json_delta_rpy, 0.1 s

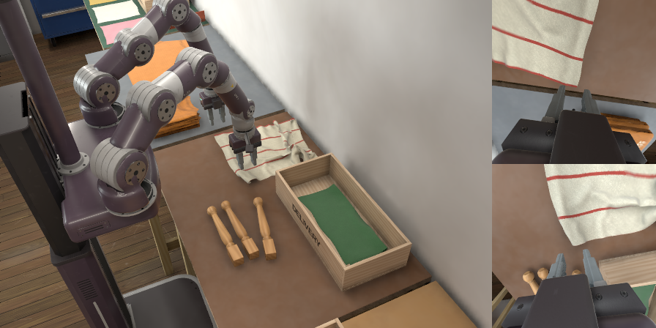R 442 44 897, 1 0 -100, 100 0 1, 35. L 431 324 895, 1 0 -100, -100 1 -1, 34. Base. Camera 65 -1060 1923, 24 71 -66, 93 -37 -6

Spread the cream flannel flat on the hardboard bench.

{"right": {"position": {"x": 3.5, "y": 0.6, "z": -1.8}, "rotation": {"roll": -0.1, "pitch": 0.3, "yaw": 0.0}}, "left": {"position": {"x": 3.5, "y": 0.6, "z": -1.9}, "rotation": {"roll": -0.1, "pitch": 0.3, "yaw": 0.0}}, "base": {"forward": 0.6, "left": 0.0, "turn_left": 0.0}}
